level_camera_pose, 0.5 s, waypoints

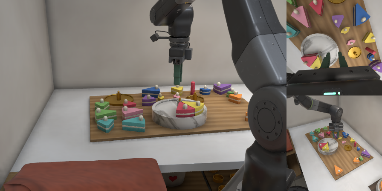R 120 340 1098, 0 100 -1, 28 1 96, 26. Base. Camera 462, 0 34 94, 100 0 0
R530585524500600499528501596026 B500500500

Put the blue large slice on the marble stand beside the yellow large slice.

R514594558500600500485500599026
